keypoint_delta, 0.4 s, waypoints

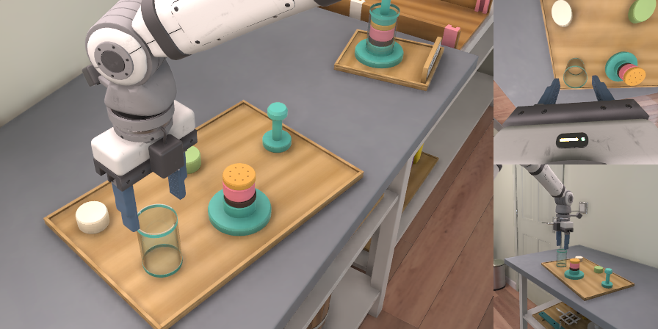R -119 558 555, -1 100 0, 68 1 73, 63. Camera 675, -1 67 74, 100 1 0

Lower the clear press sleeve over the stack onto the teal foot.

R500549499
